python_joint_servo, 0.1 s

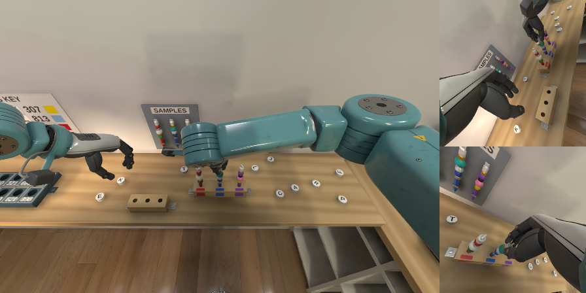R joints 92 6 -97 103 53 -104 120, 452 0 139, 1 0 -100, 91 -42 1, 6, tips 15 36 124, 24 57 125, 7 56 125. L joints 108 80 -104 131 79 -52 19, 410 264 188, 0 0 -100, -82 58 0, 30, tips 15 -24 125, 24 -69 125, 6 -69 125. Torso joints 347. Base. Head 0 45. Camera 136 0 546, 71 0 -71, 0 -100 0
right.servo_j([1.610, 0.113, -1.689, 1.805, 0.931, -1.812, 2.097])
right.gripper.move(0.006)
right.move_thumb(0.015, 0.036, 0.124)
right.move_index(0.024, 0.057, 0.125)
right.move_middle(0.007, 0.056, 0.125)
left.servo_j([1.881, 1.395, -1.818, 2.281, 1.371, -0.902, 0.340])
left.gripper.move(0.030)
left.move_thumb(0.015, -0.024, 0.125)
left.move_index(0.024, -0.069, 0.125)
left.move_middle(0.006, -0.069, 0.125)
torso.move(0.347)
base.move(0.000, 0.000, 0.000)
head.move(0.000, 0.785)

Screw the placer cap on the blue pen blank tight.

right.servo_j([1.610, 0.112, -1.689, 1.804, 0.933, -1.813, 2.096])
right.gripper.move(0.000)
right.move_thumb(0.017, 0.039, 0.123)
right.move_index(0.023, 0.054, 0.125)
right.move_middle(0.007, 0.054, 0.124)
left.move_thumb(0.016, -0.024, 0.125)
